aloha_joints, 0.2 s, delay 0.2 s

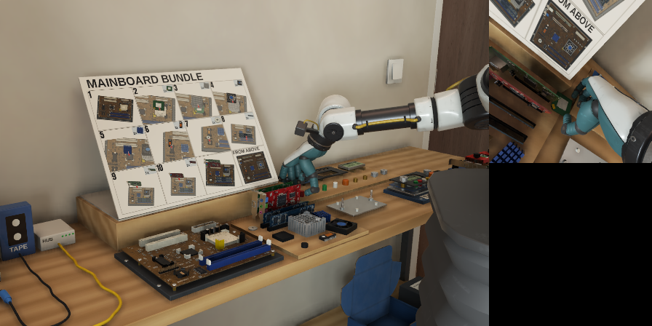R joints -9 61 90 46 -55 39, 391 -578 29, -10 13 -99, 84 -52 -15, 24, tips 15 20 110, 16 74 112, 6 43 70, -10 40 62, -21 40 56. Torso joints 383. Base. Camera 244 636 432, 22 -94 -26, -97 -23 1
[-0.159, 1.063, 1.570, 0.796, -0.956, 0.685, 0.25, 0.015, 0.020, 0.110, 0.016, 0.074, 0.112, 0.006, 0.043, 0.070, -0.010, 0.040, 0.062, -0.021, 0.040, 0.056, 0.383, 0.000, 0.000, 0.000]

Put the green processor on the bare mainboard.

[-0.143, 1.029, 1.555, 0.766, -0.951, 0.689, 0.33, 0.015, 0.014, 0.109, 0.016, 0.079, 0.109, 0.006, 0.043, 0.074, -0.010, 0.040, 0.066, -0.021, 0.039, 0.060, 0.383, 0.000, 0.000, 0.000]
